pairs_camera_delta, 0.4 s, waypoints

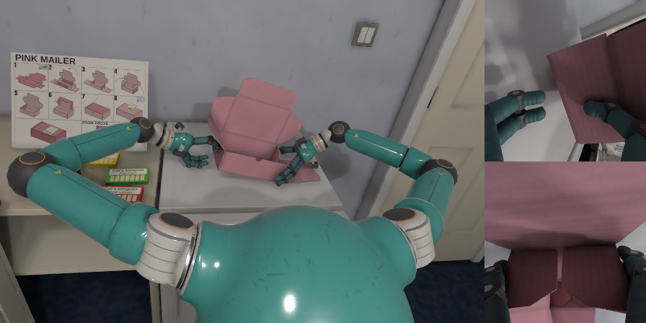R 106 17 1082, -86 47 20, 11 56 -82, 126, tips 0 -83 141, 12 75 145, -12 81 143. L -92 -18 1021, 80 29 52, 59 -50 -63, 44, tips 0 31 130, 12 -31 130, -12 -31 131. Base. Camera 627, 11 -83 -55

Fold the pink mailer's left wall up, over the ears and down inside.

R: position x=-2 y=+1 z=-1 rotation rx=+0.2 ry=+0.0 rz=-1.4 thumb thumb_x=+0 thumb_y=+4 thumb_z=+3 index index_x=+0 index_y=+0 index_z=+0 middle middle_x=+0 middle_y=-5 middle_z=+3 | L: position x=-34 y=-5 z=-8 rotation rx=+0.4 ry=+6.6 rz=-5.0 grip=+5 thumb thumb_x=+0 thumb_y=+5 thumb_z=+1 index index_x=+0 index_y=+0 index_z=+0 middle middle_x=+0 middle_y=+0 middle_z=+0 | base forward=+0 left=-1 turn_left=+0.0
